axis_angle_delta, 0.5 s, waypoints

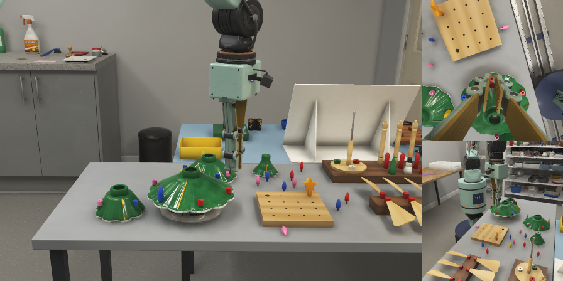R 699 -151 150, 0 0 -100, -99 -16 0, 10. Base. Camera -134 -677 513, 78 55 -30, 58 -81 1

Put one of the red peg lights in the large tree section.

position: 0.0 0.3 -4.2; rotation: -0.16 -0.60 -0.79 0.2; gripper: 0.0
base: 0.0 0.0 0.0
